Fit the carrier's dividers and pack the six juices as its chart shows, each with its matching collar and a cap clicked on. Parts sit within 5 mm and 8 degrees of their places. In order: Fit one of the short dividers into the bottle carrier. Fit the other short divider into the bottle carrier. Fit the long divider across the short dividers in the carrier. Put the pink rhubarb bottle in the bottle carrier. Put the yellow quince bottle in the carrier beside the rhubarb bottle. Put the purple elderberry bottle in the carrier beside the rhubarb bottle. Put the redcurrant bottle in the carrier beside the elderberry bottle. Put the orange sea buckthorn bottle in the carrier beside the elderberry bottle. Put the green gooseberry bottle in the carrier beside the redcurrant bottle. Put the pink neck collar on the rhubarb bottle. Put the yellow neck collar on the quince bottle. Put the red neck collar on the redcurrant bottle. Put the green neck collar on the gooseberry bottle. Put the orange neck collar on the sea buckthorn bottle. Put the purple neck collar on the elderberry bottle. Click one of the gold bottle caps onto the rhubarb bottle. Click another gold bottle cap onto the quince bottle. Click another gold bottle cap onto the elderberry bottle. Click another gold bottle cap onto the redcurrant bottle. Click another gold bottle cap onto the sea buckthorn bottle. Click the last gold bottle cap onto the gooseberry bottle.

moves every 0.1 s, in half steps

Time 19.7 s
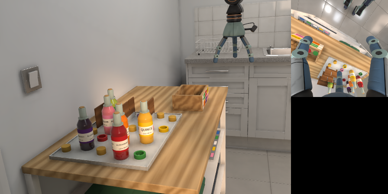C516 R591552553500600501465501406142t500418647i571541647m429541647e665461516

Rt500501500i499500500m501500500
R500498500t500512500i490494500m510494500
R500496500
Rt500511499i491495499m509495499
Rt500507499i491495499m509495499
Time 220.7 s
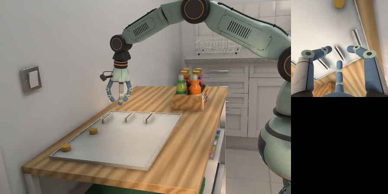C516 R463590552485599506480491598047t500469646i527515647m473516646e546500513

R419528438502498505500
R419530438502498505500
R420532440
R426536446500500504500
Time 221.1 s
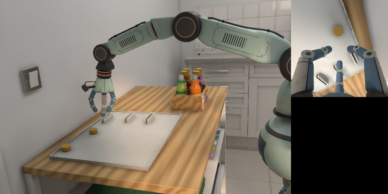C516 R445597538483598507479490597047t500469646i527515647m473516646e536516507

R438540454500500504500
R462536472
R487530491
R499516502
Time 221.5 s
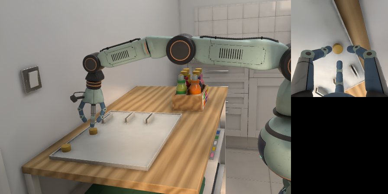C516 R436604531481598507479489597047t500469646i527515647m473516646e531532504

R502508501
hold
hold
hold
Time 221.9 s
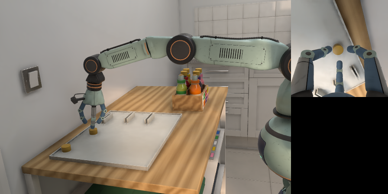C516 R436605531481598507479489597047t500469646i527515647m473516646e531531504

R499510502
R499520502
R499530502
R498532499t500505500i495498500m504498500
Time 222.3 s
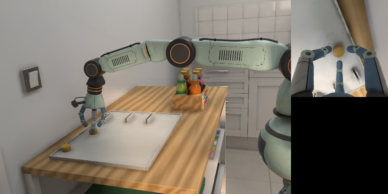C516 R436610532481598507479489597047t500469646i527515647m473516646e531534504

R500528500
R500518500t500505500i496498500
R500510500t500505500i496497500m503498500
Rt500505500i496497500m503498500
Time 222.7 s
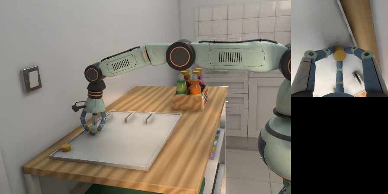C516 R436614532481598507479489597035t500476647i522513647m477514646e530537504

Rt500505500i496497500m503498500
Rt500499500i499500500m503498500
Rt500504498i494497497m504497498
Rt500511495i486491493m513492494
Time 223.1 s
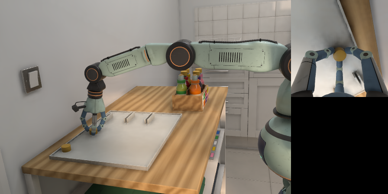C516 R436614532481598507479489597032t500477646i520512647m478512646e530537504

R500498500t500514494i483490491m516491492
R500488500
R505476503i485491493
R530464517
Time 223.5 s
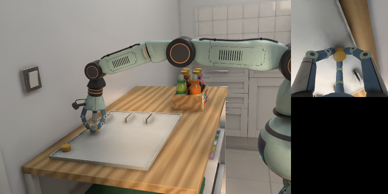C516 R437610532481598507479489597030t500478646i519511646m479512646e531534504

R558454531
R581454540t500514494i484491492m516491492
R590460544t500515494i482489491m518489491
R593464546t500517492i480488489m520488489
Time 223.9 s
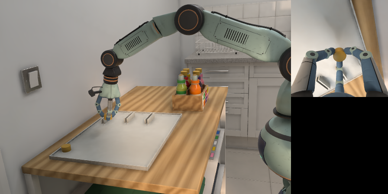C516 R454601541480598507479489597029t500478646i519511646m479512646e540507508

R593466546499500497500t500518492i479487488m521487488
R595466547
R593466546
R592466548500500496500
